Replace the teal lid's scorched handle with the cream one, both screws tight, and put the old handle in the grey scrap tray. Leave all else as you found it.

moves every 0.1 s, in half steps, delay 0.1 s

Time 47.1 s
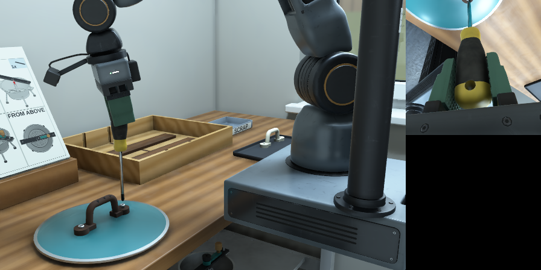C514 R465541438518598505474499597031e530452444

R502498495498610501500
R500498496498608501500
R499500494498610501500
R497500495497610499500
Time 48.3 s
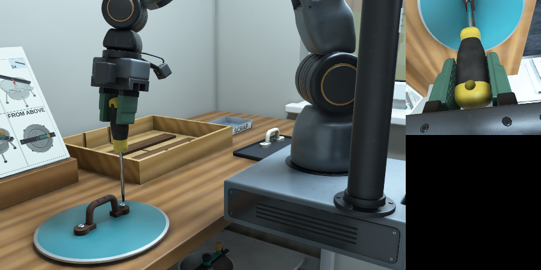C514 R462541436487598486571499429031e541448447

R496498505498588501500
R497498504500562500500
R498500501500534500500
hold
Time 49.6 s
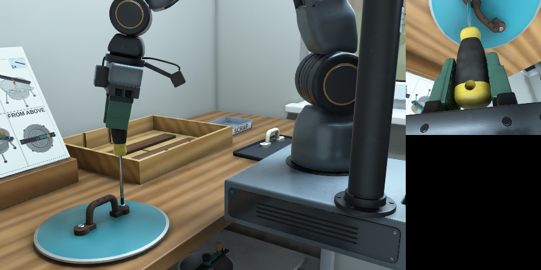C514 R462543436482598492539499408031e541448447

R504510495502404499500
R507510496504396498500
R508508498504394498500
R507508501504394498500
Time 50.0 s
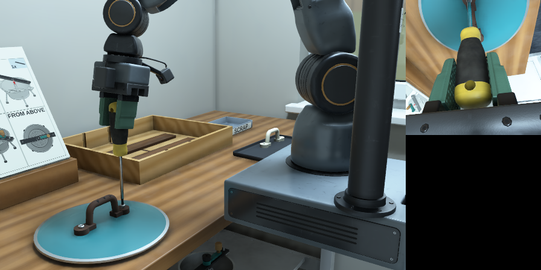C514 R463543435492598483590500456031e538449447

R507508501503394496500
R508508503504392498500
R509508504504392498500
R507508505504392498500
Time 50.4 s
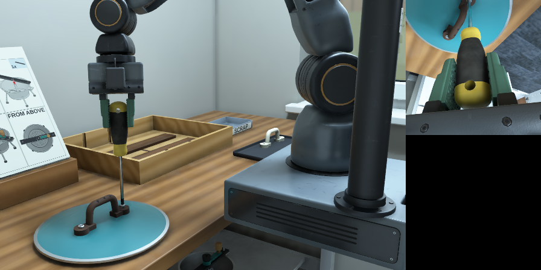C514 R464543435504598482597500525031e534451447

R505508506504392498500
R505508506504392498500
R504508507504392498500
R502508508504394498500
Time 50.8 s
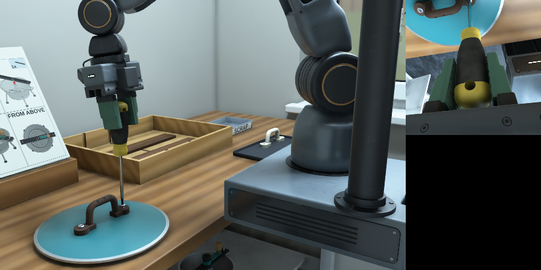C514 R465543436516598493539500592031e530452445

R502508508504392498500
R500508509504394498500
R499508507504394500500
R496506506504394500500
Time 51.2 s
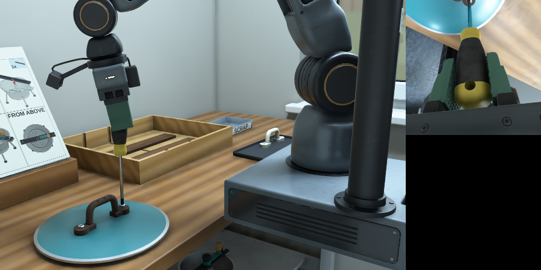C514 R465543437517598505470500595031e529453444

R496506506504392500500
R494506505504394500500
R493506504504394500500
R492506502504392500500
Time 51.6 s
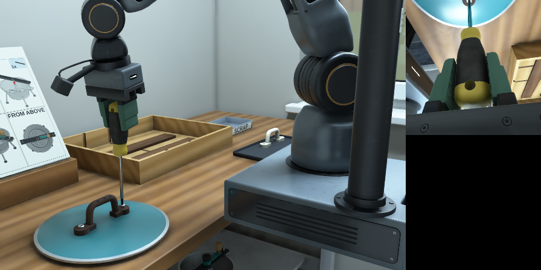C514 R464543438507598516411499545031e532451443

R494506501503396501500
R494506501503416501500
R496506500503440501500
R496506502502468499500
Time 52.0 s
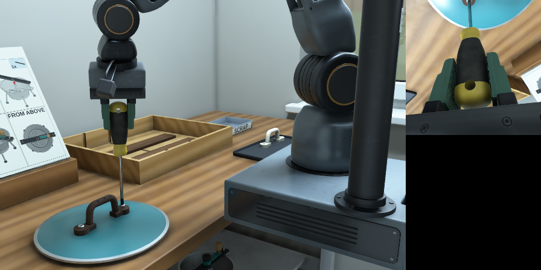C514 R463543438493598517405499468031e537450443

R498506501500488500500
hold
hold
R500498500
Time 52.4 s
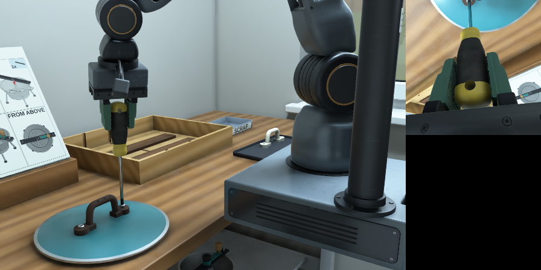C514 R462543438492598516409499459031e537450444

R500492500500504500500
R501490502500522500500
R503492501500546500500
R504498503500574500500
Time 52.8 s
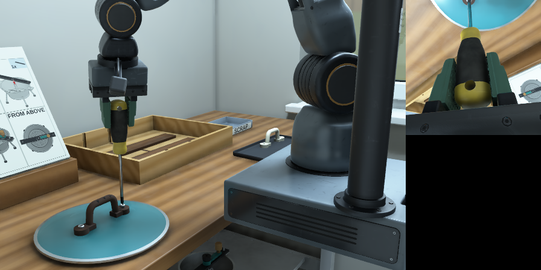C514 R463542439493598517406499466031e537449444

R505500502498594501500
R507500501498602501500
R506500499497604499500
R505500497497606499500
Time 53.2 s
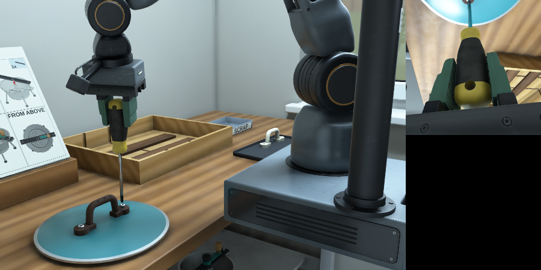C514 R464542439506598517408499540031e533451443

R505500497498606501500
R505500497498604501500
R504500495498606501500
R502500495500606500500
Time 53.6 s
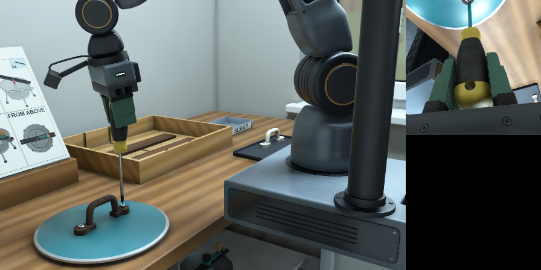C514 R465542438517598507466499594031e530452444

R501500493497604499500
R499500494498604501500
R498498496498606501500
R499498494498606501500
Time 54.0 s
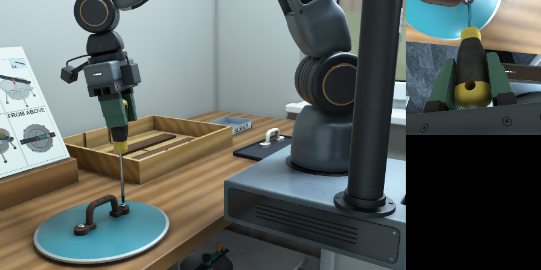C514 R465542436517598492545499589031e531452446

R497500495498604501500
R495500496498606501500
R495498498498606501500
R495498498498604501500
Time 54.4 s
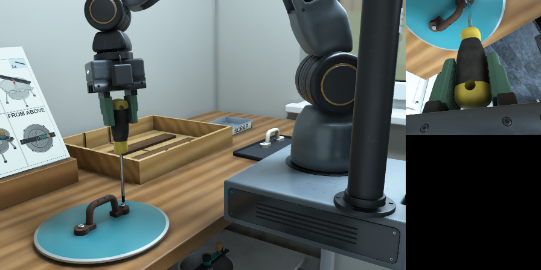C514 R464542435507598483592500539031e534451447

R493500499498606501500
R494500501497606499500
R495498503497604499500
R495498503498604501500
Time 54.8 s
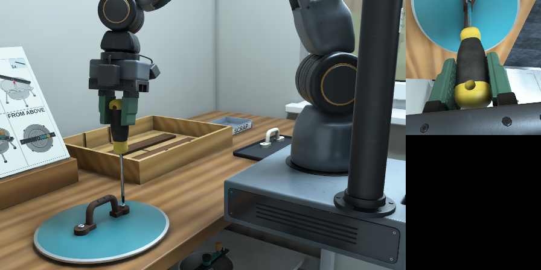C514 R463542435493598483592499460031e539449447

R495498503498602501500
R497500504500584500500
R497500504500562500500
R498504501500532500500
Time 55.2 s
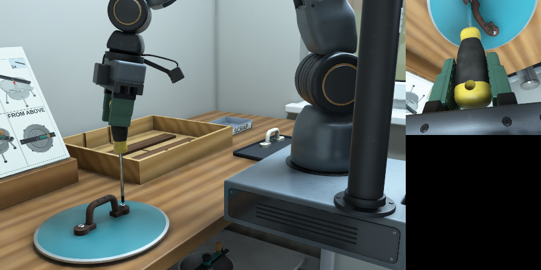C514 R462542436483598492542499409031e542448447

R500510500
R500512500
R500508500500498500500
R502506499500482500500
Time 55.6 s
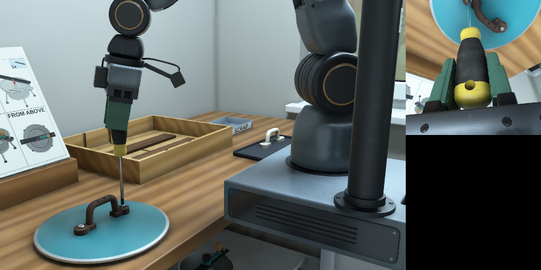C514 R461543436482598494529500404031e541448446

R502506499500460500500
R504508498501436497500
R504508498502418499500
R505508497502410499500
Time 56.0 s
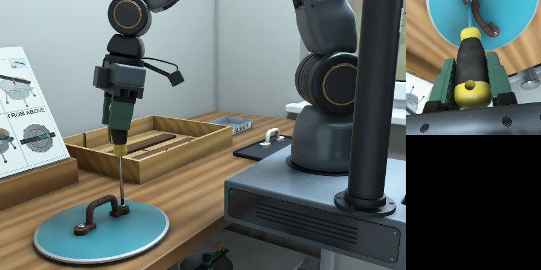C514 R462543436484598489554499416031e540448447

R506508499504410498500
R506508499504410498500
R507508501504408498500
R507508501503408496500
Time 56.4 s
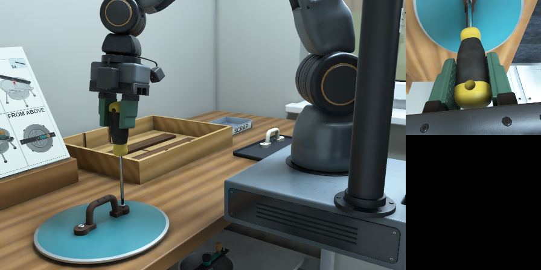C514 R463543435495598482597500476031e537450447

R507508501503412496500
R506508504502428499500
R506508504502448499500
R504508503501470497500
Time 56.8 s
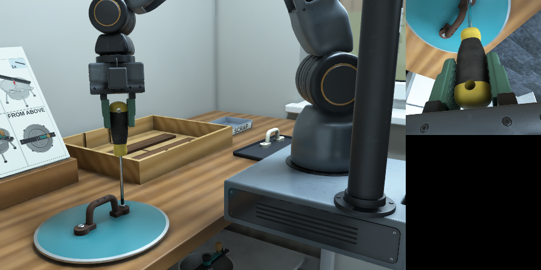C514 R464543435506598482594501534031e534451447

hold
hold
hold
R503498501
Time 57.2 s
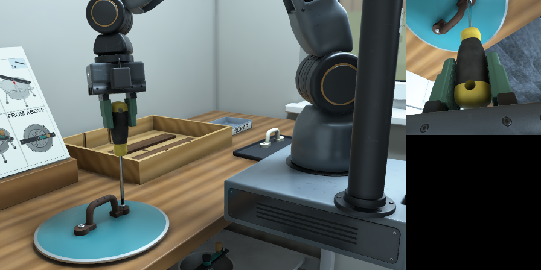C514 R464543435507598483591501541031e533451447

R503486501
R502464499501504497500
R497446495502512499500
R487448484500530500500
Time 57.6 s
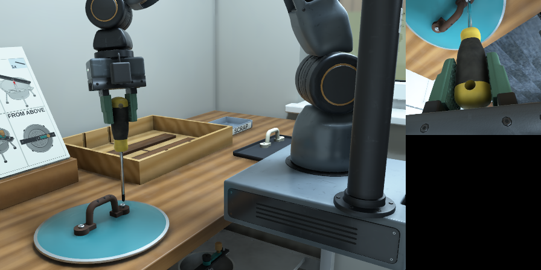C514 R464540435508598483592499540031e535450447

R480458474500550500500
R472474463498574501500
R464490456498594501500
R459498451498602501500
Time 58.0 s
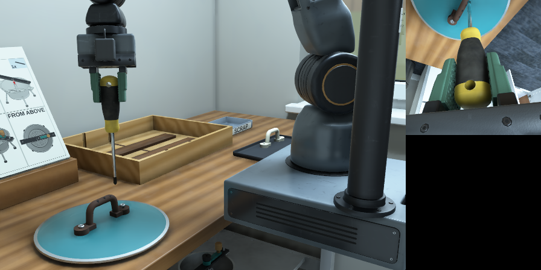C514 R459531429500598482600499495031e537450445

R459500451498604501500
R464502456498600501500
R469508462498590501500
R476518470499568503500
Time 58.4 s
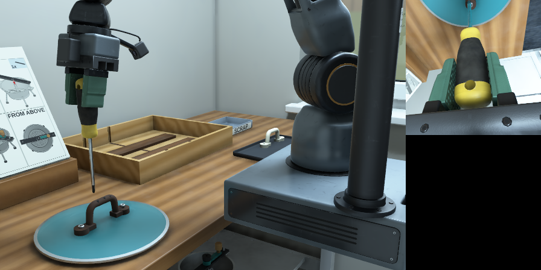C514 R450531419488598487569499427031e533451441

R484530481498546501500
R491538491498526501500
R496540497
R500530500
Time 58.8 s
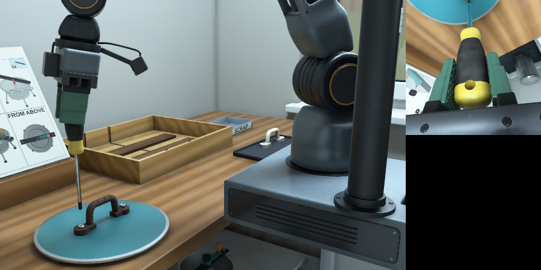C514 R447537415484598491544499410031e530453439

R501516502
R501506502
hold
hold
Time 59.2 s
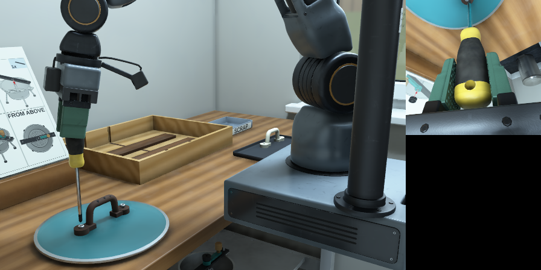C514 R447542415484598492544500410031e528454439

R499500503
R499500503499502498500
R498500505
R498500505500502500500
hold
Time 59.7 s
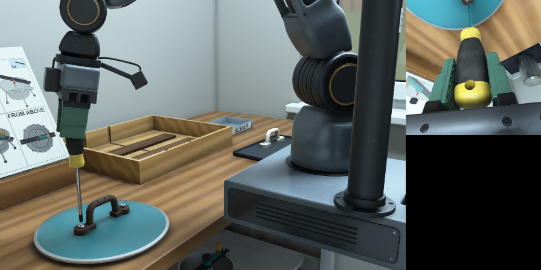C514 R447542415484598491543499410031e528454439

hold
R500504500500498500500
R499512503
R499518503500498500500
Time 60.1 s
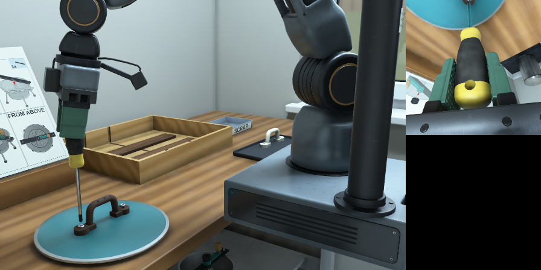C514 R447543416484598491543499410031e527454439

R500518500500494500500
R502514499502476499500
R503514496502452499500
R505514497502422499500
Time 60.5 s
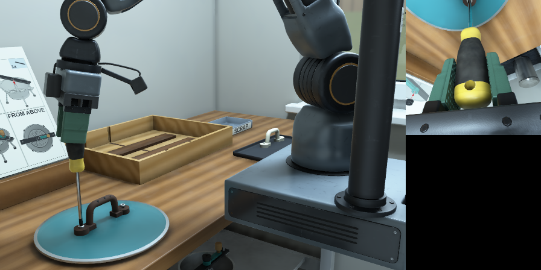C514 R447544416485598489554499416031e526454439

R505514497502398499500
R506514499504388498500
R508512498504388498500
R509512500504388498500
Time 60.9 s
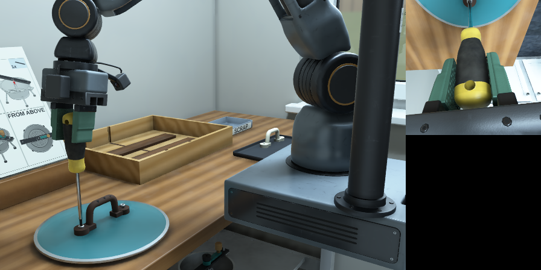C514 R448544415496598482597500476031e523456440

R508512503504390498500
R506512504504410498500
R506512504504434498500
R505512502502464499500
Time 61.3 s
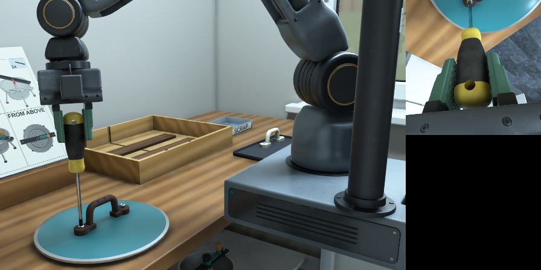C514 R449544415507598483591500541031e520458439

hold
hold
hold
R501502502504500498500
R501492502504504498500
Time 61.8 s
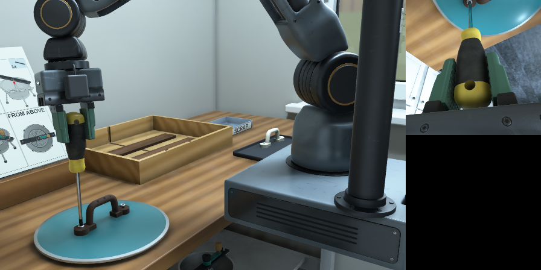C514 R449544415509598485583501555031e519459439

R500490500502524499500
R499490498502548499500
R496494497500576500500
R493498499498600501500
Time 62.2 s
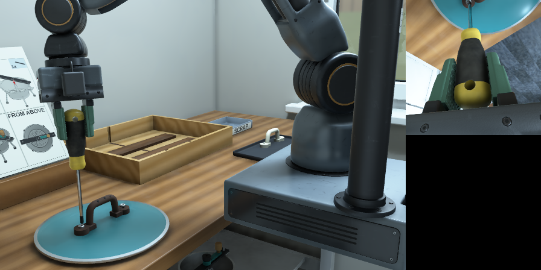C514 R449543415507599485592499539031e521458439

R494498501498610501500
R494498501498612501500
R495500503498612501500
R496498505498606501500
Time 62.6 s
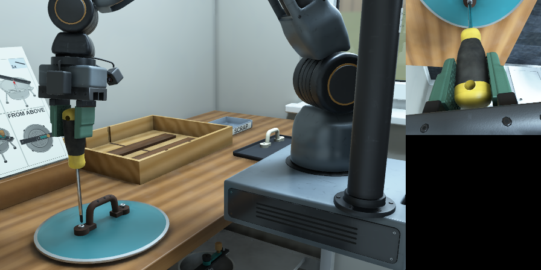C514 R448543415494599484592499460031e525455440

R496498505498588501500
R496500502500564500500
R498506501500534500500
R500510500
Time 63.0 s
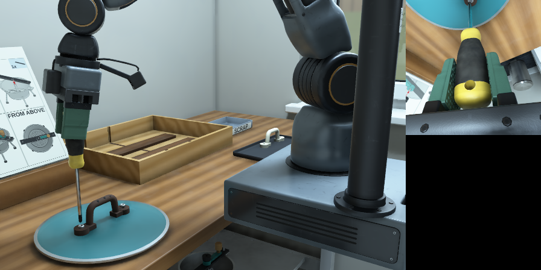C514 R447543416485599492545500411031e527454439

R501510502
R500508500500496500500
R500506500500478500500
R502504499502454499500
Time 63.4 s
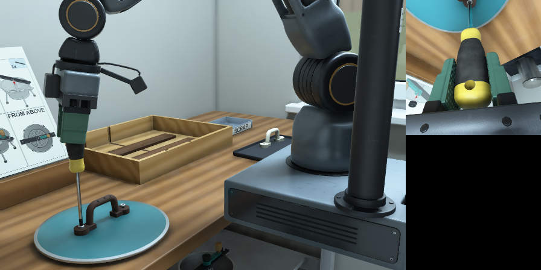C514 R447544416485599492544499410031e526455439

R504504498503426501500
R505504497503404501500
R505506497503394501500
R506506499504392498500
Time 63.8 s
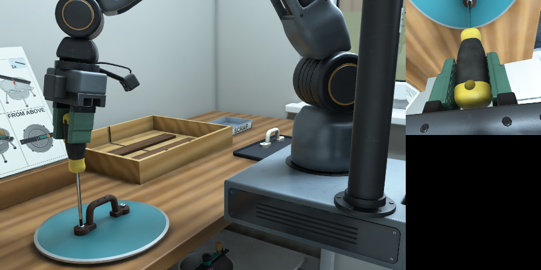C514 R448544415492598484588500453031e524456440

R507506501504392500500
R508506503503392501500
R506506504502394499500
R506506504504394498500
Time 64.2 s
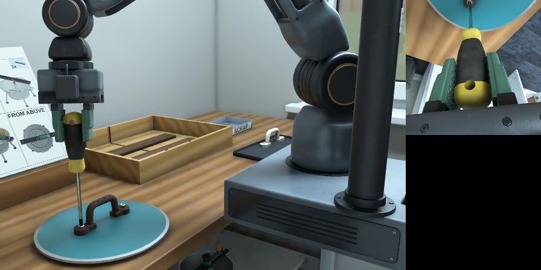C514 R449544415505598483595500531031e520458439

R506506504504392500500
R505506506504392500500
R504506507504394498500
R502506508504392498500
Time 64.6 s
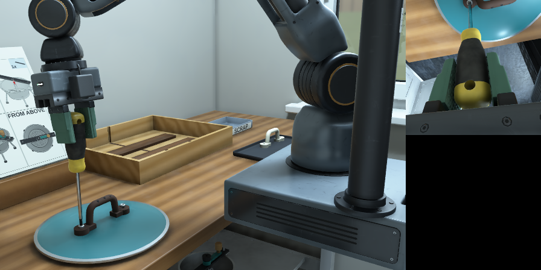C514 R450544416514599491552500585031e518460438

R502506508504392500500
R500506509504392500500
R498506510504392500500
R497506508504392500500
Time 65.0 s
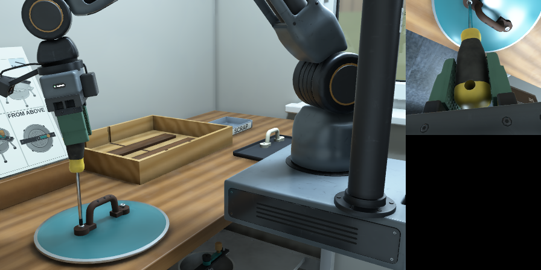C514 R450544417515599505464500593031e517461435

R496504506504394500500
R494504505504394500500
R494504505504392500500
R493504504504390500500
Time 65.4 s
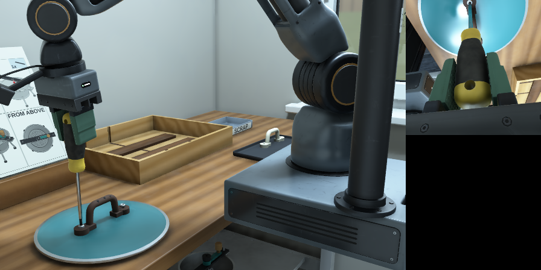C514 R449544418508599514413500549031e519460434

R494504501504392500500
R494504501504398503500
R496504500503414501500
R496504500503438501500
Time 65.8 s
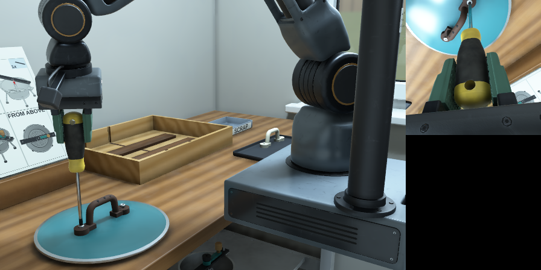C514 R448544418494599515404499471031e523457435

R496504502503466501500
hold
hold
R498498501
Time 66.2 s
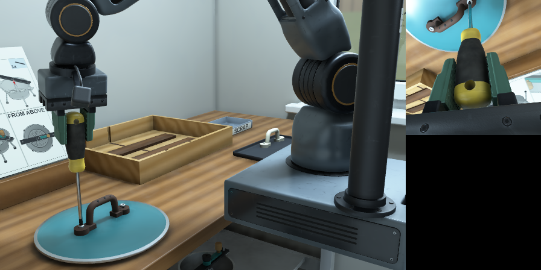C514 R448544418490599513417499444031e524456435

R500492500500504500500
R501490502500522500500
R504492503500546500500
R504496503500574500500
